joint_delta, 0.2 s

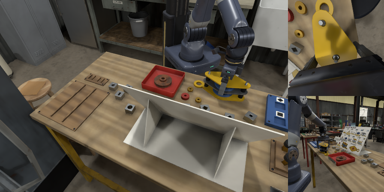R joints 13 26 91 0 62 -49, 470 -95 53, 1 -1 -100, -58 81 -1, 110. Torso joints 380. Camera 916 -630 607, -67 22 -70, 36 93 -6

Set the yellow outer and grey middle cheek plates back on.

R500497500500505500500
